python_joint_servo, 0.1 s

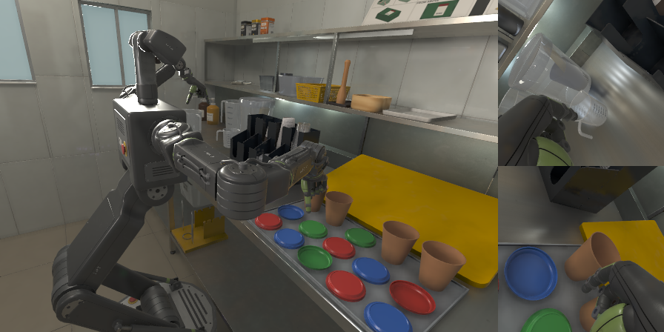R joints 109 92 -109 114 94 -53 -23, 416 -391 103, 10 -12 -99, 76 65 0, 55, tips 15 -1 124, 15 95 125, 6 43 74, -10 40 66, -21 39 60. L joints 124 86 -85 105 85 -93 9, 398 469 308, 2 17 -98, -100 8 -1, 72, tips 15 12 123, 15 -106 124, 6 -43 74, -10 -40 66, -21 -39 60. Torso joints 390. Base. Camera -198 -904 512, 54 76 -36, 83 -55 6
right.servo_j([1.910, 1.613, -1.900, 1.996, 1.645, -0.929, -0.398])
right.gripper.move(0.055)
right.move_thumb(0.015, -0.001, 0.124)
right.move_index(0.015, 0.095, 0.125)
right.move_middle(0.006, 0.043, 0.074)
right.move_ring(-0.010, 0.040, 0.066)
right.move_little(-0.021, 0.039, 0.060)
left.servo_j([2.165, 1.510, -1.479, 1.840, 1.488, -1.616, 0.155])
left.gripper.move(0.072)
left.move_thumb(0.015, 0.012, 0.123)
left.move_index(0.015, -0.106, 0.124)
left.move_middle(0.006, -0.043, 0.074)
left.move_ring(-0.010, -0.040, 0.066)
left.move_little(-0.021, -0.039, 0.060)
torso.move(0.390)
base.move(0.000, 0.000, 0.000)

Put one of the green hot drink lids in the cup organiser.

right.servo_j([1.837, 1.627, -1.949, 1.923, 1.704, -0.828, -0.568])
right.gripper.move(0.054)
right.move_index(0.016, 0.095, 0.125)
left.move_index(0.016, -0.106, 0.124)
